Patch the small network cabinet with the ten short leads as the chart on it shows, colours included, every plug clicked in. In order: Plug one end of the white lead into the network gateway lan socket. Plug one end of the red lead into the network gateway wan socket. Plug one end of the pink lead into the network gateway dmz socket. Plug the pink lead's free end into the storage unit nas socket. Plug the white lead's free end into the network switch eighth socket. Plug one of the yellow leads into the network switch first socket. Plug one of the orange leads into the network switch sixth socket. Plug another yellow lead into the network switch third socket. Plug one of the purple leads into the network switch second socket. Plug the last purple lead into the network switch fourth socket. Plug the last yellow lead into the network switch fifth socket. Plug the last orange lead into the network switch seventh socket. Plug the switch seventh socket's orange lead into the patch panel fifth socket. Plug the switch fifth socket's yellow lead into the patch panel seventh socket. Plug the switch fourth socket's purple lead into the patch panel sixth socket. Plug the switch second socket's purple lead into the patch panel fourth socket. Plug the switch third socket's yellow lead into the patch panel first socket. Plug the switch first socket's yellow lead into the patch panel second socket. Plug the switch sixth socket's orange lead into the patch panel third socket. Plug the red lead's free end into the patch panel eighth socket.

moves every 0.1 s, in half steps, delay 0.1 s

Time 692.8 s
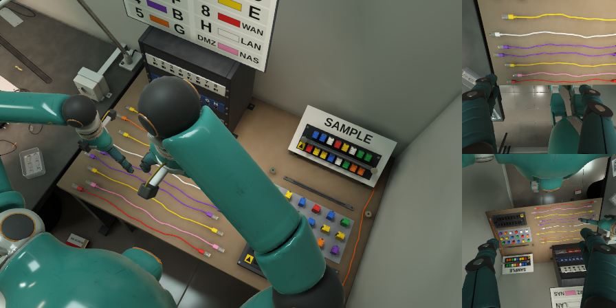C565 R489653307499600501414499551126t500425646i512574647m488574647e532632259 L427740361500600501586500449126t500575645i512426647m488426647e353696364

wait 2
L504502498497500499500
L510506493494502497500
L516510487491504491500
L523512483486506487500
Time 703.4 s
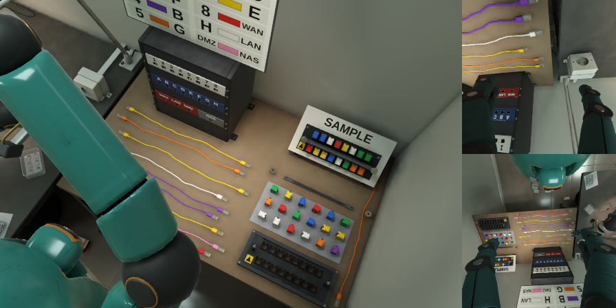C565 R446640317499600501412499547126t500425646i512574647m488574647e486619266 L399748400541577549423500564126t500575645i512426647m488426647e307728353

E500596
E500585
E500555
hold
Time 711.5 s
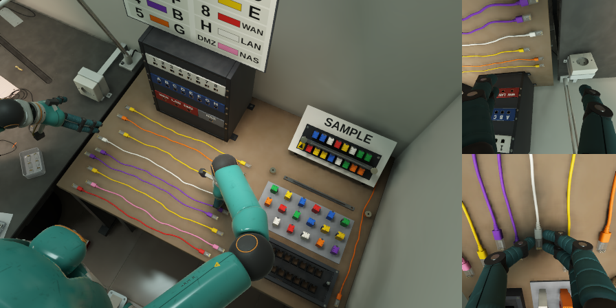C565 R508788348500600500546500589010t500486646i512513647m488512647e520695283 L399748400541577549423500564126t500575645i512426647m488426647e307728353

Rt500505498i500497499m500497499
Rt500509496i500495497m500495497
Rt500511495i500493497m500493497
hold
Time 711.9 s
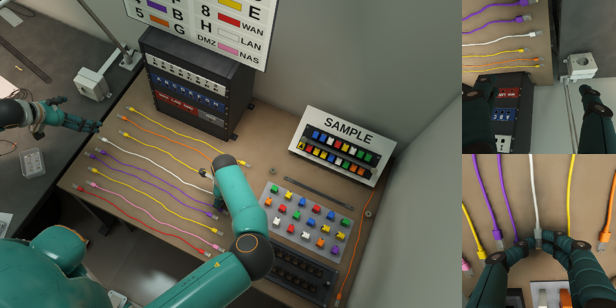C565 R508788348500600500546500589008t500487646i512512646m488511646e520695283 L399748400541577549423500564126t500575645i512426647m488426647e307728353

hold
R500472500500498500500i500493497m500493497 L519504488511512499500t500496500i500504500m500504500
R498442501500494500500 L542508476521526498500t500488500i500512500m500512500
R486418507500480500500 L557510466530536498500t500488500i500512500m500512500
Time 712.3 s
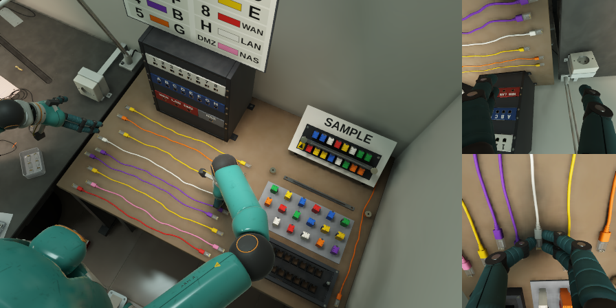C565 R508784348500600500545500589007t500487645i512512646m488511646e521691282 L402748398545574550428497569126t500573646i512429647m488429647e307730353

R466416513500466500500 L564512462537540497500t500490500i500511500m500511500
R444424523500458500500e485458519 L567514460539542497500t500493500i500511500m500511500
R428438531500456500500e473466535 L569514459540542495500t500494500i500511500m500511500
R421446535498456501500e467474540 L569512459542540494500t500495500i500511500m500511500
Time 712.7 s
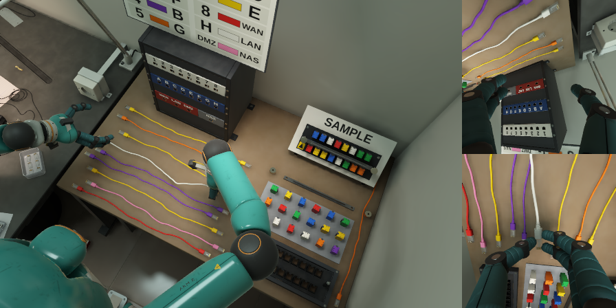C565 R501769350500600501525499597007t500487645i512512646m488511646e520684283 L415750391559560553448479583101t500560646i512442647m488442647e309734351

R417446535498454501500e463478542 L570512457544538493500t500494500i500511500m500511500
R418446534500454500500e461480541 L572514457544536493500t500493500i500511500m500511500
R421446535500456500500e460480539 L573514459545534490500t500492500i500511500m500511500
R433454528500464500500e461482534 L573512459546532489500t500491500i500512500m500512500
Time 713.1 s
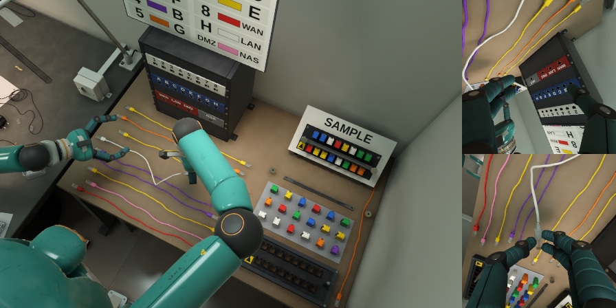C565 R481755359500600500486500599007t500487645i512512646m488511646e509678294 L433752381579537549472450582078t500552646i512457647m488457647e314744346

R448468521498472501500e468488526 L573516459546532489500t500491500i500512500m500512500
R473480512501484502500 L577510457547530487500t500491500i500505500m500505500
L576514455546528485500t500491500i500505500m500505500
R500500500 L566512463540522486500t500489500
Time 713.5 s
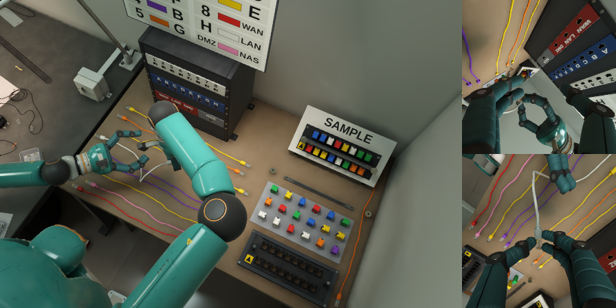C565 R472749363500600500469500595007t500487645i512512646m488511646e505676298 L450754371591514539484425564056t500541646i512468647m488468647e324754340

L550510471532516488500t500497499i500504499m500504499
R500500500 L527504483519510492500t500486497i500514497m500514497
Lt500498500i500501500m500501500
Lt500486497i500508498m500508498
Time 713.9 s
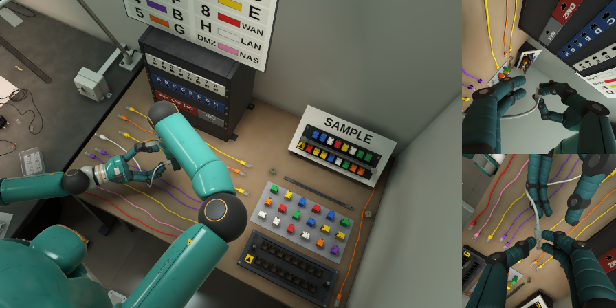C565 R472749363500600500469500595007t500487645i512512646m488511646e505676298 L459756366595500531484415550043t500533645i512473646m488474646e329759336

Lt500501501i500494501m500494501
hold
hold
hold
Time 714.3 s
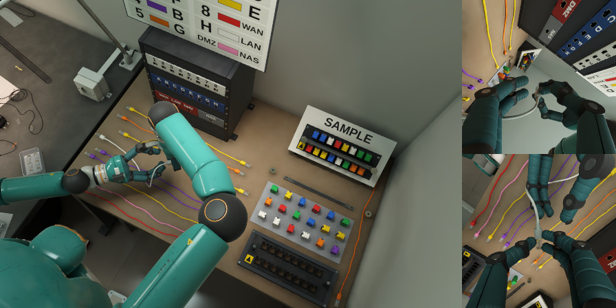C565 R472749363500600500469500595007t500487645i512512646m488511646e505676298 L459756366595500530484415550037t500528645i512474646m488474646e329759336

hold
hold
hold
hold
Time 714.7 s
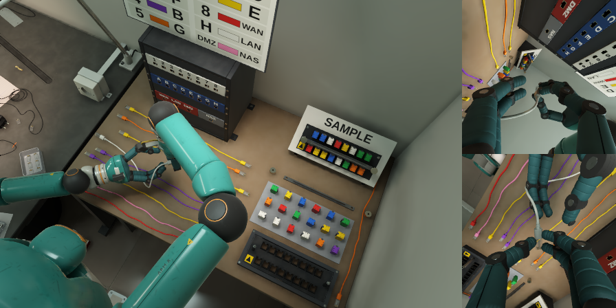C565 R472749363500600500469500595007t500487645i512512646m488511646e505676298 L459756366595500530484415550041t500530646i512472646m488472646e329759336

hold
hold
hold
hold
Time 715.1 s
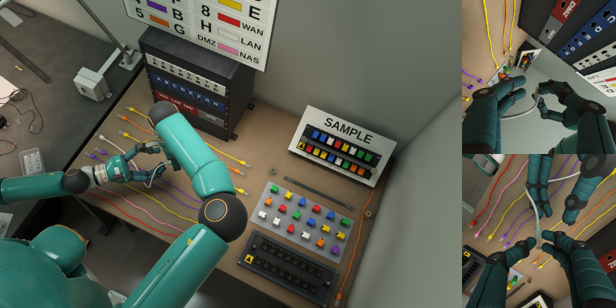C565 R472749363500600500469500595007t500487645i512512646m488511646e505676298 L459756366595500531484415550041t500530646i512471646m488472646e329759336

hold
hold
hold
L503500496t500499500i500501500m500501500
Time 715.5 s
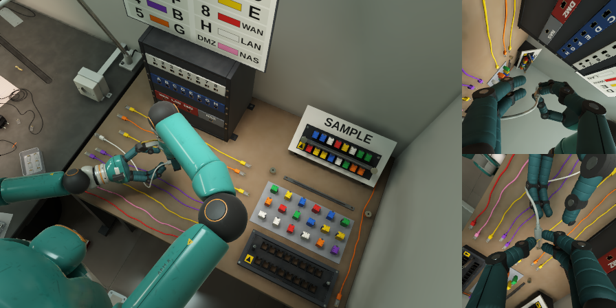C565 R472749363500600500469500595007t500487645i512512646m488511646e505676298 L459756366595500531484415550041t500530646i512471646m488472646e329759336

L507492487503504501500t500495500i500505500m500505500
L514484475505508502500
L519478472505510502500t500499500i500501500m500501500
L525480474505508502500t500491498i500506499m500506499
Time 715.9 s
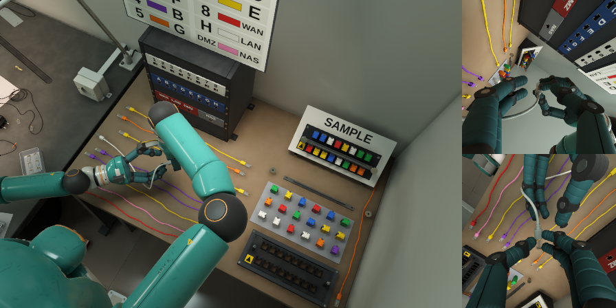C565 R472749363500600500469500595007t500487645i512512646m488511646e505676298 L461753362596500527487414549033t500525645i512475646m488475646e331757339

L531488486505504502500t500499500i500502500m500502500
L533496498t500491498i500507499m500507499
L521500505t500503501i500499501m500499501
L508500503t500503501
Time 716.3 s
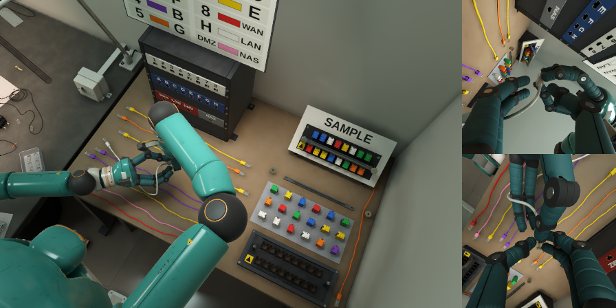C565 R472749363500600500469500595007t500487645i512512646m488511646e505676298 L467751360597500524489412546023t500520644i512480646m488479646e336756342

hold
Li500499500m500499500
Lt500491500i500510500m500490500
Lt500478496i500522491
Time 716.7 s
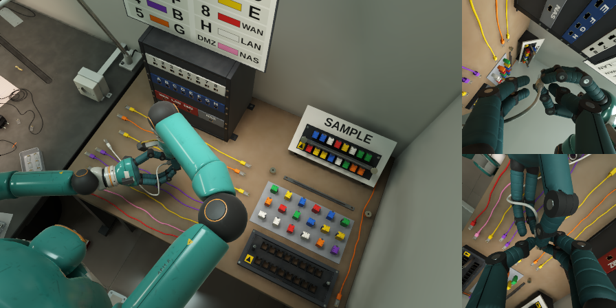C565 R472749363500600500469500595007t500487645i512512646m488511646e505676298 L468751360597500524489412547029t500524646i512477647m488477647e336756342

Li500522491
Li500521490
Lt500486495i500520489
Lt500480491
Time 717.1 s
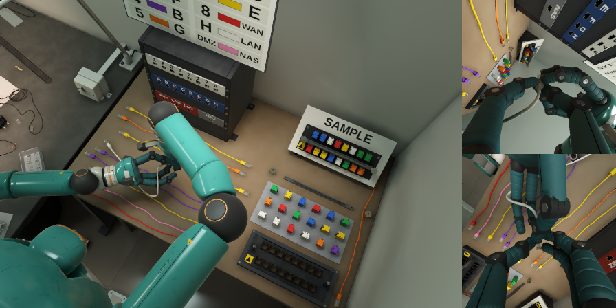C565 R472749363500600500469500595007t500487645i512512646m488511646e505676298 L468751360597500524489412547013t500510645i512491643m488468647e336756342

Lt500478490
Li500520488
Lt500481491
Li500522488
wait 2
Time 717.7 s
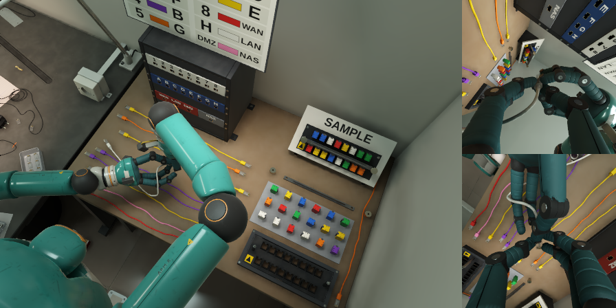C565 R472749363500600500469500595007t500487645i512512646m488511646e505676298 L468751360597500524488412546012t500507645i512489643m488467647e336756342

Rt500505499i500497499m500496499
Rt500501500i500499500m500499500
Rt500499500i500502500m500502500
Rt500498499i500503500m500503500
Rt500497499i500504500m500504500
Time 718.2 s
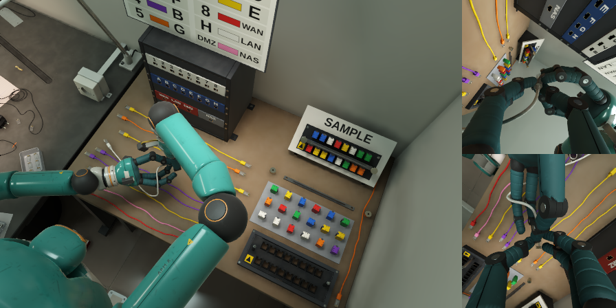C565 R472749363500600500469500595011t500485646i512513646m488513646e505676298 L468751360597500524489412547012t500507645i512489643m488467647e336756342

Rt500492499i500508500m500509500
R500500500t500491500i500509500m500509500
hold
Rm500504500
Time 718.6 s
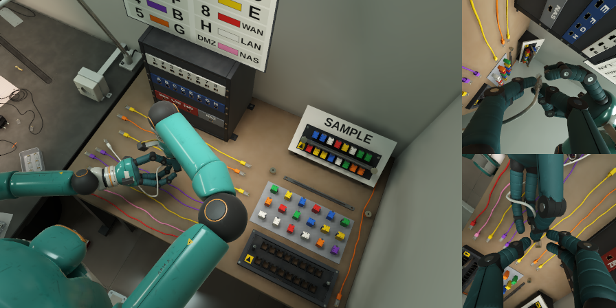C565 R472749363500600500470500595026t500477645i512521646m488520646e505676298 L468751360597500524489412547012t500507645i512489643m488467647e336756342

Rt500499500
R500482500
R502448499
R522442486500506500500
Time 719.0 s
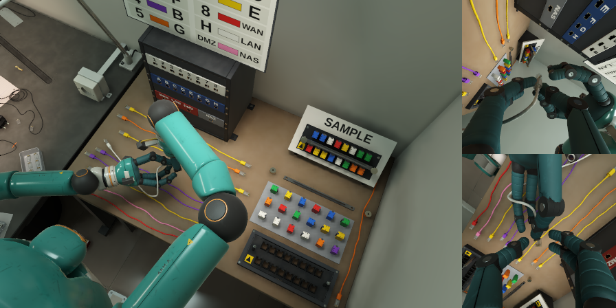C565 R472744363500600500470499595031t500475645i512523646m488523647e506673297 L468751360597500524489412547012t500507645i512489643m488467647e336756342

R557468459500514500500
R575500436500524500500e558486434 L494506514496494502500
R569524421498532501500e558492426 L481514542494484505500
R548540411498534501500 L467522567491474509500
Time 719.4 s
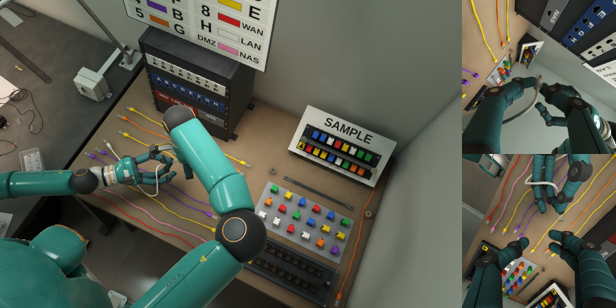C565 R486742350500600501486499599031t500475645i512523646m488523647e516670284 L466753364596502529488413548012t500507645i512489643m488467647e335756342

R531552405499534498500 L459528580488466511500e488510486
R523554402499534498500 L456528589487462509500
R522554400500534500500 L456530589486462512500
R522556400498534501500 L477524589486462512500
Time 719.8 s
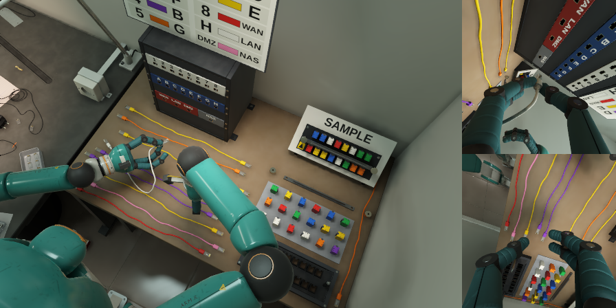C565 R492754329500600501512499599031t500475645i512523646m488523647e526672267 L456759383584514552481417552012t500507645i512489643m488467647e334758340

R522556400498536501500 L511514594488462511500
R521558403500536500500 L536506585489470510500
R520560406500534500500 L544500572494482505500
R515564425498528501500e512518451 L538500555
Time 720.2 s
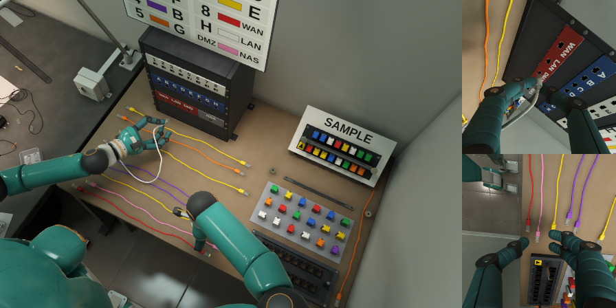C565 R496766308500600500538500593031t500475645i512523646m488523647e532676250 L461762402570524567475420554012t500507645i512489643m488467647e348755344

R506568461498520501500e506524490 L528500540
R501554488500510500500 L516500526
R500528500
L503496501
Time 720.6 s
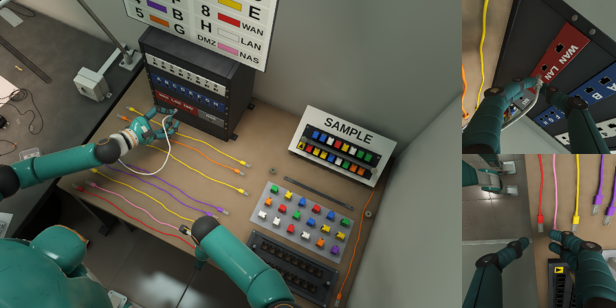C565 R497777302500600500546500589031t500475645i512523646m488523647e532680249 L465762408569524568475420554012t500507645i512489643m488467647e353753346

hold
hold
hold
R492516506t500504500i500497500m500496500 L495508512499502498500
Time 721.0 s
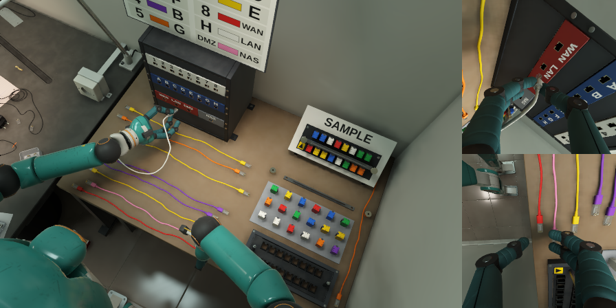C565 R497777303500600500546500589031t500475645i512523646m488523647e533680250 L465762408570524568475420554012t500507645i512489643m488467647e353753346

R485534510t500505500i500496500m500495500 L491512521498504496500
R486544507m500496500 L493510522
R491544505t500502499i500499500 L500502513
R496534502t500506498i500496499m500496499 L504498507
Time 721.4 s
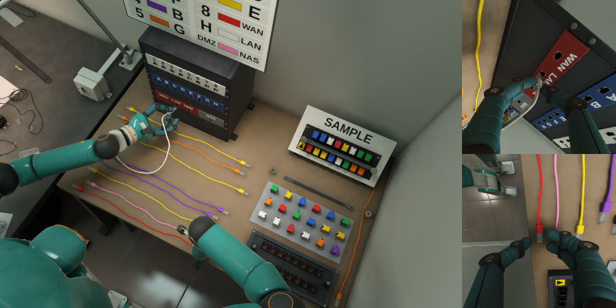C565 R494786304500600500546500589022t500480645i512520646m488519646e532686255 L464763412571523566474421555012t500507645i512489643m488467647e352752348

R500524500t500501500i500499500m500499500 L504498507
Rt500504499i500497499m500497499 L501496506
R500506500t500497501i500500501m500504501 L497498506
Rt500498501m500505502 L494496505
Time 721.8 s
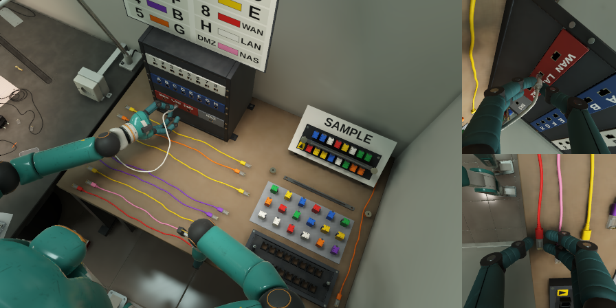C565 R494789304500600500546500589015t500483644i512517646m488514645e532688256 L464763413571523566474421555012t500507645i512489643m488467647e353751348

R500502500i500501501m500507502 L496496505502500499500
Rm500507503 L501498502508492494500
Rt500498501i500502501m500507503 L506502499514484488500
Rm500507502 L510504497519480485500
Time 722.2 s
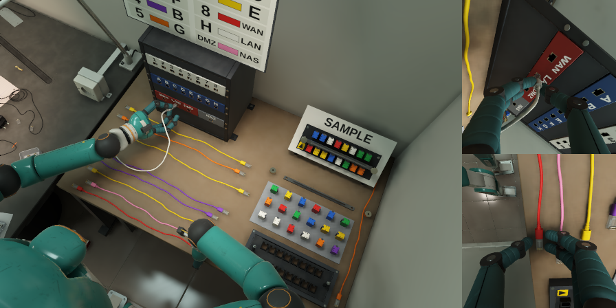C565 R494789304500600500546500589019t500481645i512518646m488516646e532688256 L464763413568517571468419549011t500506645i512488643m488467647e356756343

L511504499523478483500
Rm500507502 L512508501522478486500
Rt500500499 L512510501519478490500e563512440
L511506499516486492500e540500472
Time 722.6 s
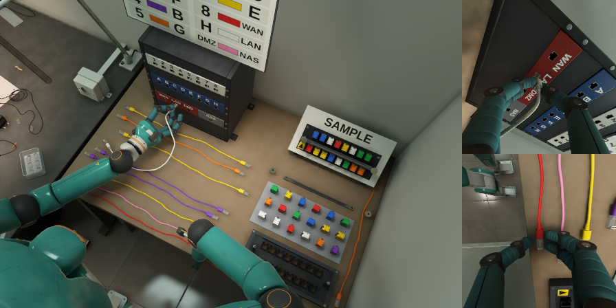C565 R494789304500600500546499589021t500480646i512518647m488518647e532688256 L466765413558501581455417533011t500506645i512489643m488467647e366763328

L505502502509494495500
Rm500506501
hold
Ri500502500
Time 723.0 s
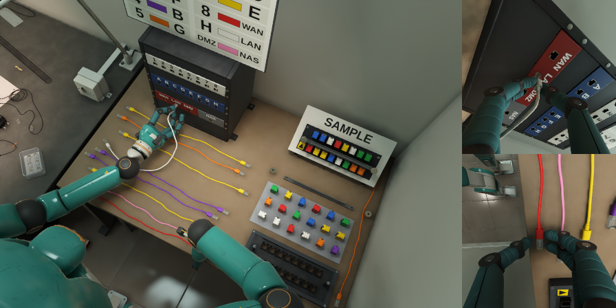C565 R494789304500600500546499589021t500480645i512518647m488519647e532688256 L466765413554495584451417527011t500506645i512489643m488467647e371763324

hold
Rt500500501
hold
Ri500501501
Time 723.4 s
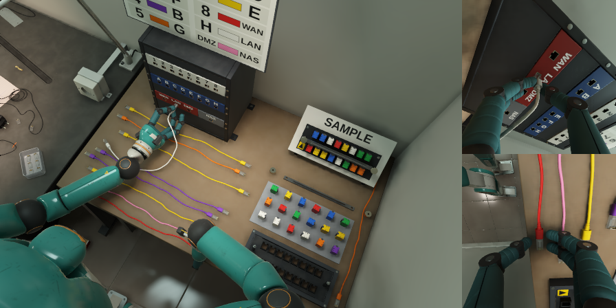C565 R494789304500600500546500589022t500480646i512519646m488519646e532688256 L466765413554495584451417527011t500506645i512489643m488467647e371763324

hold
Rm500504502
hold
hold
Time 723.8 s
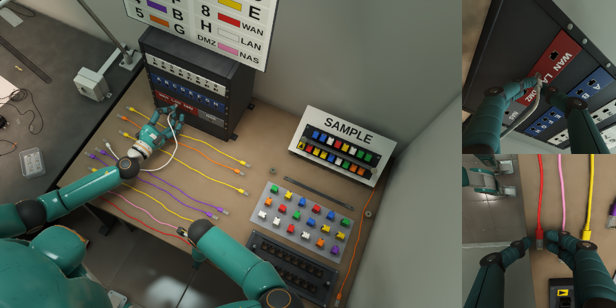C565 R494789304500600500546499589022t500480646i512519647m488520647e532688256 L466765413554495584451417527011t500506645i512489643m488467647e371763324

Rm500503502
hold
hold
Rm500503501
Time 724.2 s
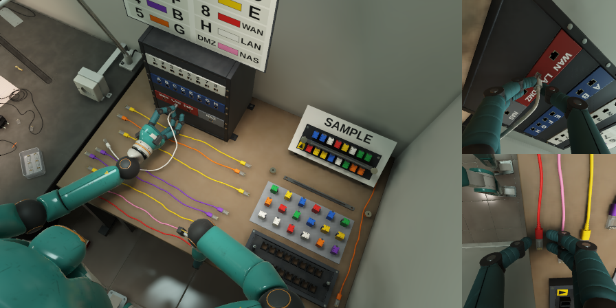C565 R494789304500600500546499589022t500480646i512519647m488519647e532688256 L466765413554495584451417527011t500506645i512489643m488467647e371763324

Rt500503500i500499501m500500501
Rt500506500i500495500m500495500 L503502505505502497500
Rt500506500i500494500m500494500 L503506510514504493500
Rt500506499i500493499m500493499 L503504514515504494500
